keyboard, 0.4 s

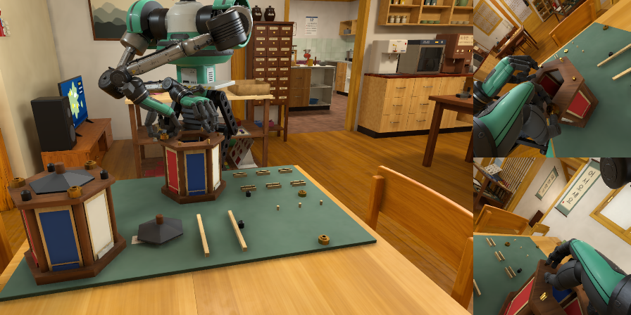R -85 252 994, 35 87 -36, 60 -50 -63, 15, tips 15 32 124, 24 62 125, 6 62 125, -10 40 66, -21 39 60. L -228 273 935, 0 100 0, -96 0 -28, 11, tips 17 -29 106, 17 -65 108, 6 -45 63, -10 -43 56, -22 -42 51. Base. Camera 468, 0 34 94, 100 0 0

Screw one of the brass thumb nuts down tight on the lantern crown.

R> z16 L> d1 s1 q35 z5 thumb 0 8 2 index -1 -10 3 ring 0 1 0
